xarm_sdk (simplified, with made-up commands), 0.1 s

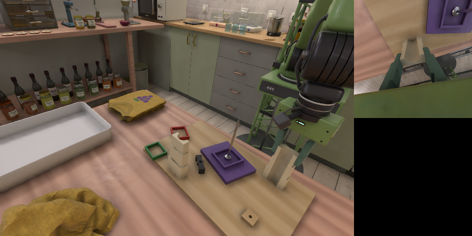R 693 162 112, 0 0 -100, -13 -99 0, 46. Base. Camera 1131 191 437, -61 -57 -56, -71 71 5
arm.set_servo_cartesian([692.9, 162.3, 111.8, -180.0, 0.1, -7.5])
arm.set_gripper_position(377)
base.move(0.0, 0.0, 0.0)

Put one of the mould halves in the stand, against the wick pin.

arm.set_servo_cartesian([692.6, 160.8, 116.9, -180.0, 0.1, -5.5])
arm.set_gripper_position(300)
base.move(0.0, -0.1, 0.0)
